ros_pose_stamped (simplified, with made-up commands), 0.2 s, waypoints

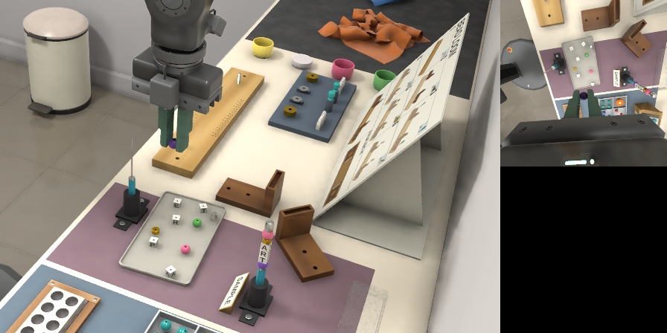R 607 -59 1031, 0 0 -100, 99 -15 0, 14. Camera 849 -772 1571, -14 78 -61, 96 26 11
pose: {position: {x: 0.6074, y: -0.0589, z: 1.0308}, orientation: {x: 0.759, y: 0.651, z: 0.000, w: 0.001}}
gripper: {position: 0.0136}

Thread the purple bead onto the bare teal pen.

pose: {position: {x: 0.5655, y: -0.0345, z: 1.0193}, orientation: {x: 0.761, y: 0.649, z: 0.000, w: 0.001}}
gripper: {position: 0.0093}
